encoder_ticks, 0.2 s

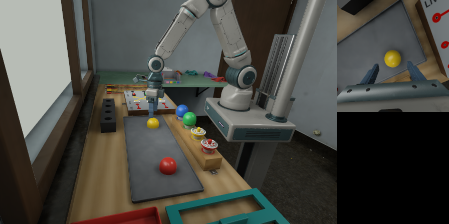R joints -11 29 -5 120 4 32 18, 483 51 79, -1 0 -100, -27 -96 0, 74. Torso joints 497. Camera 525 828 408, -13 -91 -39, -99 11 8
1924,2373,1993,3419,2098,2409,2256,74,497

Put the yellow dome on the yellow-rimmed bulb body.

1926,2385,1995,3422,2100,2391,2254,74,497
